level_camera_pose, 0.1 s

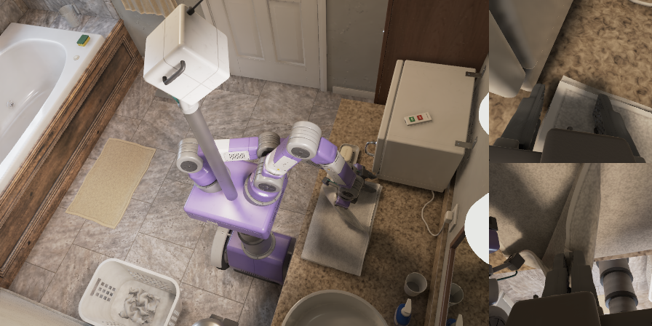R 115 1545 703, -12 98 18, -40 12 -91, 8. L 266 1661 829, 70 71 -8, -17 5 -99, 55. Camera 2567, -16 85 51, 98 18 0
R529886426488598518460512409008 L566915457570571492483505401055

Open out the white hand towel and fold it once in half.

R529886426488598518460512409005 L567916457570571492483505402055
